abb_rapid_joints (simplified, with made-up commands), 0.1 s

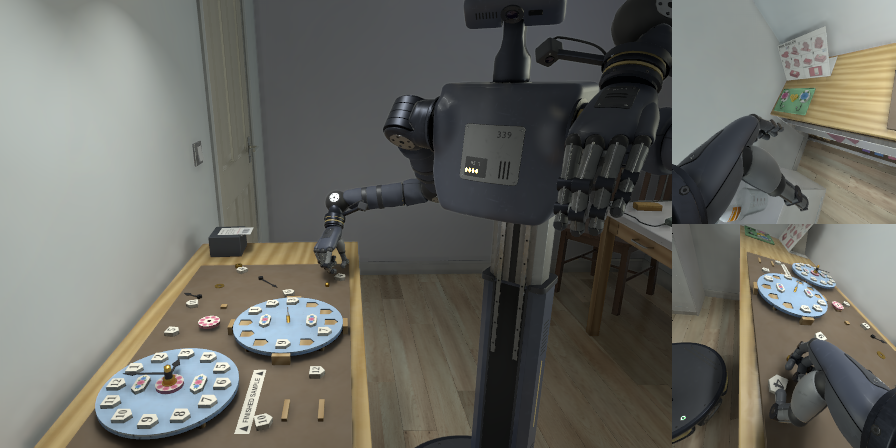R joints -52 8 64 101 89 -82 -68, 59 -468 37, -4 29 -96, 99 14 0, 19, tips 17 23 107, 17 71 108, 6 44 74, -10 41 66, -22 39 60. L joints 89 64 -55 122 76 -98 52, 475 268 456, 0 0 -100, -100 0 0, 96, tips 15 12 123, 21 -106 124, 4 -106 125, -12 -107 122, -28 -104 102. Torso joints 808. Base. Camera 1042 403 607, -71 -64 -30, -66 75 -2
T_ROB_R: MoveAbsJ [-51.6,7.5,63.5,101.1,89.1,-82.3,-67.6], v10, fine, tool0;
T_ROB_R: g_MoveTo 18.7;
T_ROB_R: Set_thumb [16.9,23.5,106.7];
T_ROB_R: Set_index [17.0,70.6,108.0];
T_ROB_R: Set_middle [6.4,43.7,73.8];
T_ROB_R: Set_ring [-9.7,40.7,65.6];
T_ROB_R: Set_little [-21.7,38.8,59.8];
T_ROB_L: MoveAbsJ [88.6,63.7,-54.7,121.7,76.3,-98.2,52.0], v10, fine, tool0;
T_ROB_L: g_MoveTo 96.0;
T_ROB_L: Set_thumb [15.1,12.0,123.1];
T_ROB_L: Set_index [21.1,-105.7,124.2];
T_ROB_L: Set_middle [4.0,-106.2,125.3];
T_ROB_L: Set_ring [-12.5,-106.9,121.5];
T_ROB_L: Set_little [-28.1,-104.4,102.2];
Set_torso [807.9];
Set_base [0.0,0.0,0.0];

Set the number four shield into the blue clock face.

T_ROB_R: MoveAbsJ [-50.8,7.5,62.7,99.4,88.4,-81.6,-69.0], v80, fine, tool0;
T_ROB_R: g_MoveTo 19.2;
T_ROB_R: Set_index [16.6,70.4,108.1];
T_ROB_R: Set_middle [6.4,43.8,73.6];
T_ROB_R: Set_ring [-9.7,40.4,64.8];
T_ROB_R: Set_little [-21.5,38.9,59.9];
